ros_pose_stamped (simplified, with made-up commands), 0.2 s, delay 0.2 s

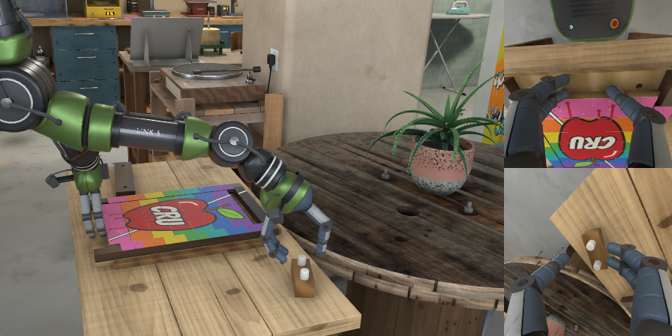R 569 -360 872, 28 -8 -96, -81 51 -28, 53, tips 0 -36 145, 12 34 147, -12 34 147. L 241 -24 812, 9 -2 -100, 15 99 -1, 53, tips 0 36 146, 12 -34 147, -12 -34 147. Base. Camera 172 -1131 1356, 34 87 -36, 94 -35 3
right_pose: {position: {x: 0.5686, y: -0.3604, z: 0.8717}, orientation: {x: -0.484, y: 0.862, z: -0.105, w: 0.104}}
right_gripper: {position: 0.0527}
right_thumb: {thumb_x: 0.0000, thumb_y: -0.0358, thumb_z: 0.1454}
right_index: {index_x: 0.0115, index_y: 0.0340, index_z: 0.1467}
right_middle: {middle_x: -0.0115, middle_y: 0.0342, middle_z: 0.1466}
left_pose: {position: {x: 0.2409, y: -0.0237, z: 0.8118}, orientation: {x: 0.077, y: 0.996, z: -0.009, w: 0.047}}
left_gripper: {position: 0.0526}
left_thumb: {thumb_x: 0.0000, thumb_y: 0.0357, thumb_z: 0.1458}
left_index: {index_x: 0.0115, index_y: -0.0339, index_z: 0.1470}
left_middle: {middle_x: -0.0115, middle_y: -0.0342, middle_z: 0.1468}
base: {forward: 0.0000, left: 0.0000, turn_left: 0.000}

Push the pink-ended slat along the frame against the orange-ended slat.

right_pose: {position: {x: 0.5688, y: -0.3604, z: 0.8716}, orientation: {x: -0.484, y: 0.862, z: -0.105, w: 0.104}}
right_gripper: {position: 0.0531}
right_thumb: {thumb_x: 0.0000, thumb_y: -0.0360, thumb_z: 0.1454}
right_index: {index_x: 0.0115, index_y: 0.0333, index_z: 0.1467}
right_middle: {middle_x: -0.0115, middle_y: 0.0341, middle_z: 0.1467}
left_pose: {position: {x: 0.2627, y: -0.0238, z: 0.8123}, orientation: {x: 0.077, y: 0.996, z: -0.009, w: 0.049}}
left_gripper: {position: 0.0529}
left_index: {index_x: 0.0115, index_y: -0.0343, index_z: 0.1471}
left_middle: {middle_x: -0.0115, middle_y: -0.0342, middle_z: 0.1463}
base: {forward: 0.0001, left: 0.0000, turn_left: 0.000}
